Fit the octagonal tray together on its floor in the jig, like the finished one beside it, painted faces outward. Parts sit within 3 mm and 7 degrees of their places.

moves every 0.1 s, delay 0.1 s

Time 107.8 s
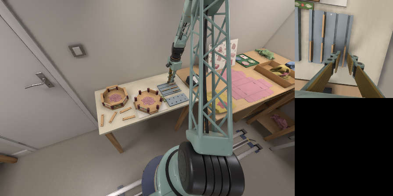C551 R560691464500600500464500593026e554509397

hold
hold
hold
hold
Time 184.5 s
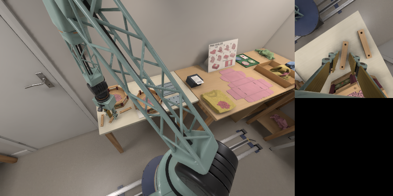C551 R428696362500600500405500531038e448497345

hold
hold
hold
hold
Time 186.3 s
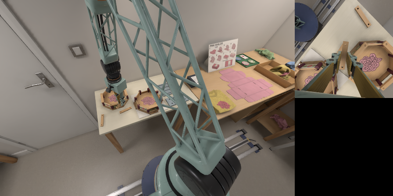C551 R453674387498600499424499565019e480480352

R540500541501517498500
R541499540501516498500
R541499540501516498500
R541499540501516499500
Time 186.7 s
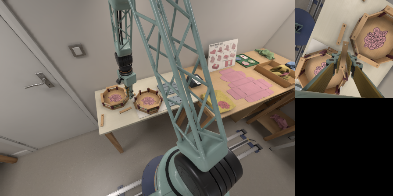C551 R467673401499600499439500579019e493481361

R540500540502515499500
R539501539502513499500
R536501537502512498500
R532503531501509498500
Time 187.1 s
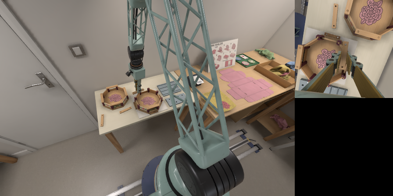C551 R483673417498600499456500590019e505483369

R525506525501507498500
R516510515
R507511508502502499500
R502508502
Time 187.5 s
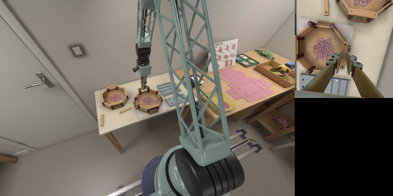C551 R492675426499600499463501593019e509487374

hold
R500501500
hold
hold
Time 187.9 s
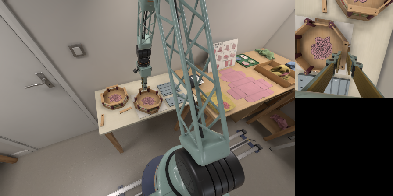C551 R492677426500600501464499593019e508487374

hold
R500501500
R499502500
R499503500
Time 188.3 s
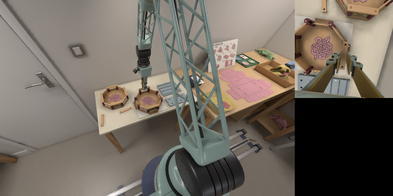C551 R492677426500600500464500593019e508488374

R500504500
R500504500
R500505500
R500505500
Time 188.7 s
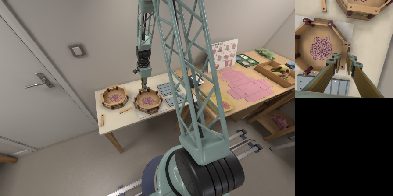C551 R492679426500600500464500593019e508489376

R500505500
R500503500
hold
hold
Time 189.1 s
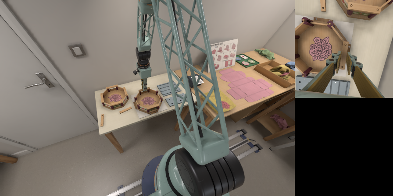C551 R492680426500600501464499593019e507490376

R500501500499500500515
hold
hold
hold
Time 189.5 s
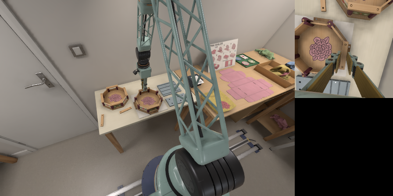C551 R492681426500600500464500593034e507490377

hold
hold
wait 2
R494488495500504500500
R486478488500508500500
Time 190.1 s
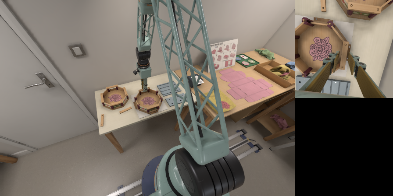C551 R490678424500600500467500594034e507489375

R473477478501513500500
R464487470500517500503
R457496465499520500500
R456499463499522500504
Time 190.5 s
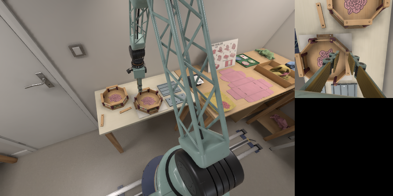C551 R478673414500600501488499599037e499482366

R457503464499523500500
R457503464499525501500
R457503464499526501500
R457503464499527501500
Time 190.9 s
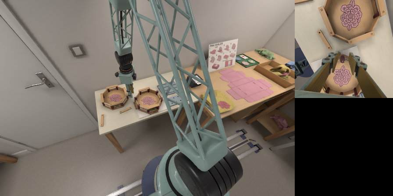C551 R460674400501600501523499597038e485482357

R456503464499527501503
R457503464499527502503
R457503463499527502500
R457503463499527502500
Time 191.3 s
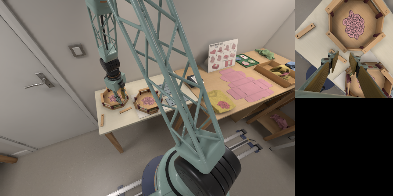C551 R440675383501600501562498578041e471482348

R456504464499527502500
R457504464499526502500
R457504464498525501500
R457506464498524501500
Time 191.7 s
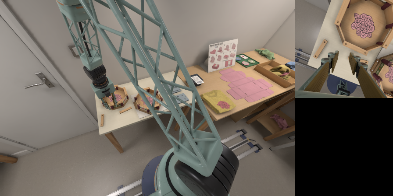C551 R425676370501600501584498554041e459483338

R459512466499522502500
R462519469499520502500
R471525476499516502500
R480529484499512502500
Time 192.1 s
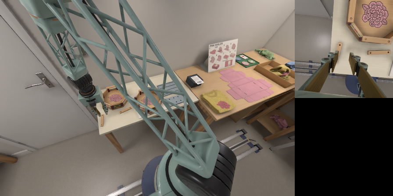C551 R409684357502600501596498526041e446489331

R490526491499509502500
R495520496499506502500
R498512500
hold
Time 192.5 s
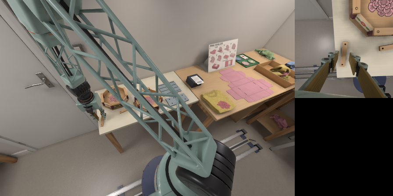C551 R407691355500600501598499519041e440496332

hold
hold
R501506499
R501512499500501500500
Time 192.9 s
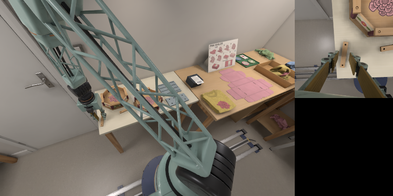C551 R407692355500600500598500519041e440496333

R500513499
R499509499500500500500
R500505499
hold
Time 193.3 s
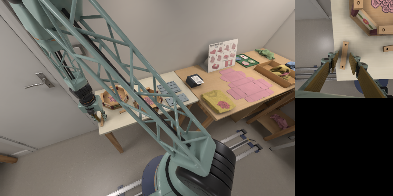C551 R407696355500600500598500519041e437500334

hold
R500500500500500500460
R500500500
hold
hold
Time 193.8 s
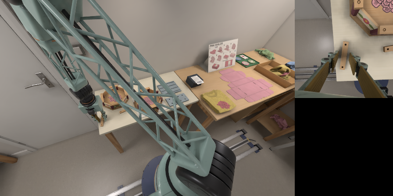C551 R407696355500600500598500519037e437500334

hold
hold
hold
hold
R501488501
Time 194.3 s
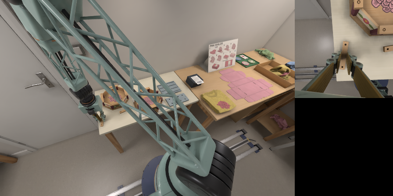C551 R407696355500600500598500519019e437500334

R503475502
R511462506500499500500
R520461511500498500500
R533467517499497499500
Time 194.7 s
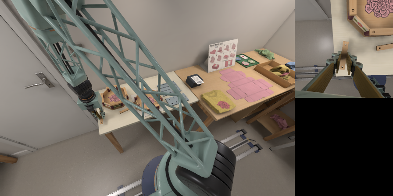C551 R411684357499600501598501520019e447489332

R542477522499497499500
R547487526499497499500
R548493526500496499500
R548496526501496498500
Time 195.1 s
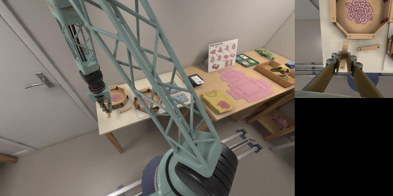C551 R432676368498600500597502526019e462482338

R549497526501496498500
R549496526500497498500
R549497526500497498500
R549497526501497498500
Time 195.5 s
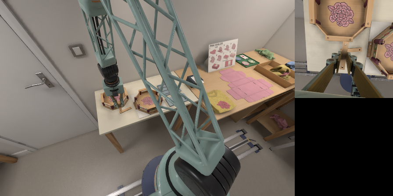C551 R449675377498600499595502530019e475479347

R549497526501496498500
R547498525501497498500
R543499524501497498500
R537502520
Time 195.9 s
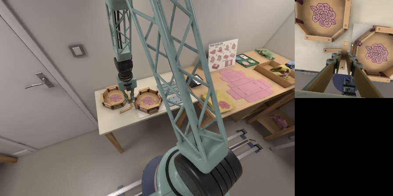C551 R468674387498600499594502535019e489478355

R530504516501499498500
R518508510
R508510505
R502508502
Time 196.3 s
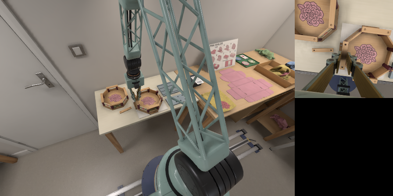C551 R477676392499600500594501535019e494479360

hold
R500500500500499500500
hold
hold
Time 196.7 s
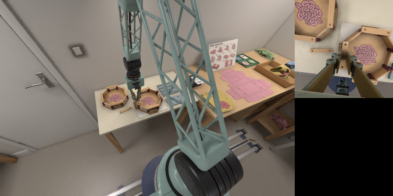C551 R477677392500600500593500536019e493480360

R500502500
R501503500
R501503500500499500500
R500502499
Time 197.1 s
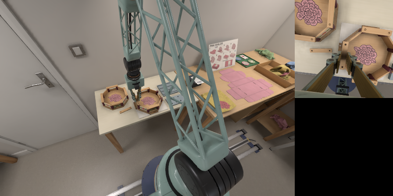C551 R477678392500600500593500537019e493481361

R500503500
R500505500
R500506500
R499505500
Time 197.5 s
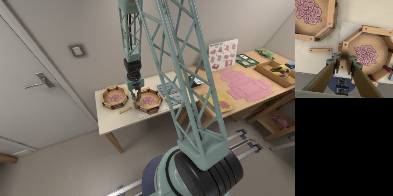C551 R477680392500600500593500537019e492482362

R500503500
hold
hold
R500501500500500500515
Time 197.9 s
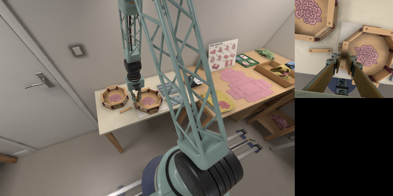C551 R477680392500600500593500537019e492482362

hold
hold
hold
hold
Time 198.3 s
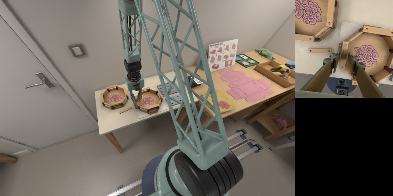C551 R477681392500600500593500537034e492483363

hold
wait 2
R497490499500491500500
R493481496500481500496
R485481492500471500500
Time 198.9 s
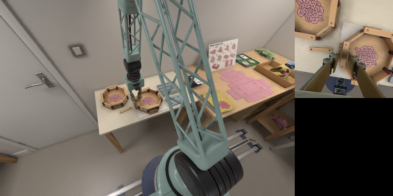C551 R476677391500600500587500548034e493480359

R479492489500465500494
R476501489500461500500
R478504489500460500500
R479506490500461500500
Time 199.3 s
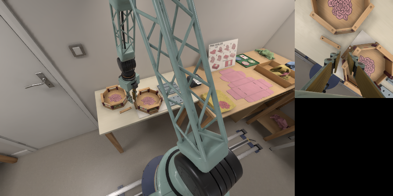C551 R467675387500600501551499586028e486479355

R479507489499461500500
R479508489499461500500
R479510490499461501500
R480513489500462501500
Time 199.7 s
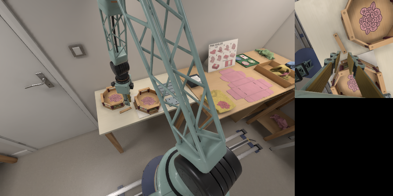C551 R459679383501600500497500600028e479482353

R481515489500464501500
R485519492500470501500
R490523495500478501500
R496522498500488501500
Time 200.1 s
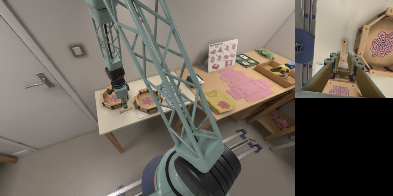C551 R452686379501600500455500589028e471488355

R498519499
R500511500
hold
hold
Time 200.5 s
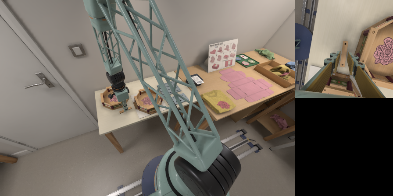C551 R452692379500600500452500587028e468492358

hold
R500506500
R500512500
R499514500
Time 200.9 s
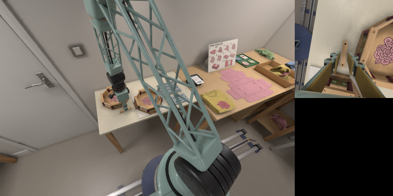C551 R452694379500600500452500588028e467494359

R499509500
R500504499
R500502500
hold
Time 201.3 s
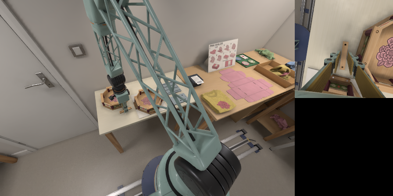C551 R452696379500600500452500588028e466496361

R500500500500500500472
hold
hold
hold
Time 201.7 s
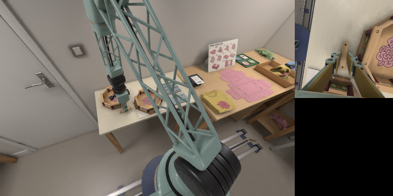C551 R452696379500600500452500588019e466496361

hold
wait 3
R500487501500501500500
R502473501500504500500
R509458503500512500500
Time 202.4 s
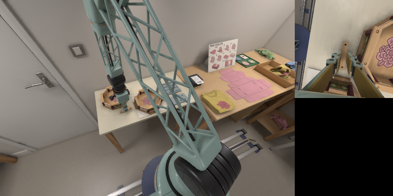C551 R452693379500600501453499588019e469492358

R517454507499520500500
R529458513499526500500
R539468518499529500500
R548482522499532499500
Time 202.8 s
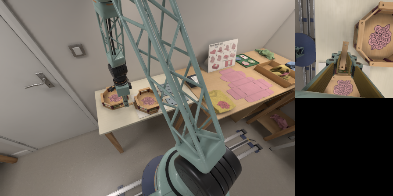C551 R460676383499600501480499598019e484478352

R552491523499534499500
R553498523500535498500
R554501523500536498500
R554501523500536498500
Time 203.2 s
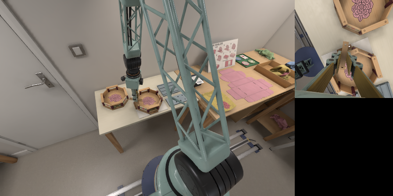C551 R481672392498600499528501596019e501476359

R555501524500536498500
R555501524500535498500
R554501523501533497500
R553502522501530497500
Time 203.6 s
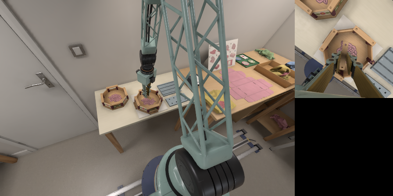C551 R503672401498600499571502571019e517476365

R550503521501526498500
R543505519500521498500
R534507515500515498500
R521510509501509498500
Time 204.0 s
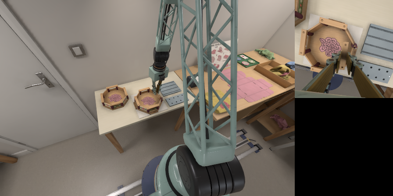C551 R522673409498600499591502542019e530479370

R510512505501505498500
R503509502
hold
hold
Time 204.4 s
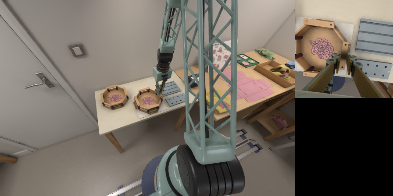C551 R526677411500600500593500536019e531481372

hold
R500501500
R500502499
R500503500
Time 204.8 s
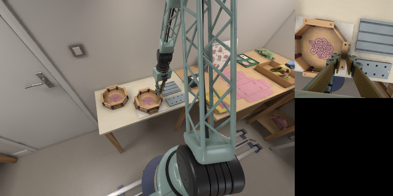C551 R526677411500600500593500536019e530481373

R500503500
R500504500
R500505500
R500505500
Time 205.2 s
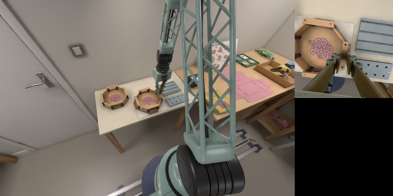C551 R526679411500600500593500536019e530482374

R500505500
hold
hold
hold
